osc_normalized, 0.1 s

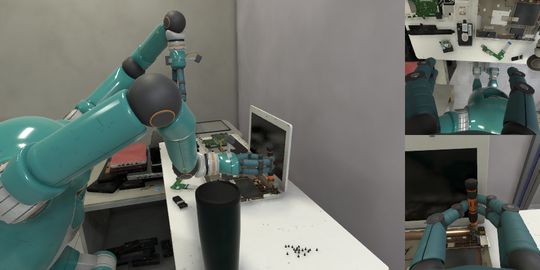R 694 -104 104, 100 -5 -7, -5 -100 1, 9, tips 0 -13 145, 12 13 146, -12 13 146. L 493 177 272, 0 0 -100, 0 -100 0, 126, tips 0 75 145, 12 -74 147, -12 -74 147. Camera 392 -761 411, 17 94 -30, 98 -20 -6

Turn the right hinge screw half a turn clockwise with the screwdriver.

[-0.002, 0.000, -0.017, 0.000, 0.000, 0.000, 1.00, 0.000, 0.000, 0.000, 0.000, 0.000, 0.000, 0.000, 0.000, 0.000, 0.000, 0.000, 0.000, 0.000, 0.000, 0.000, -1.00, 0.000, 0.000, 0.000, 0.000, 0.000, 0.000, 0.000, 0.000, 0.000]
